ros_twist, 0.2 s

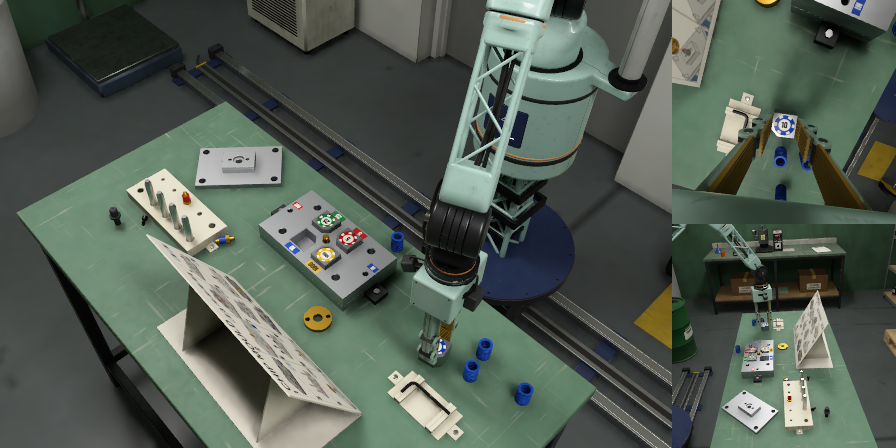R 781 341 55, 0 0 -100, -98 -20 0, 45. Base. Camera 1390 741 1198, -44 -50 -75, -74 67 -1

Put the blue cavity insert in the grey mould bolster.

twist: {linear: {x: 0.000, y: -0.004, z: 0.042}, angular: {x: 0.00, y: 0.00, z: 0.00}}
gripper: {position: 0.035}
cmd_vel: {linear: {x: 0.000, y: 0.000}, angular: {z: 0.00}}
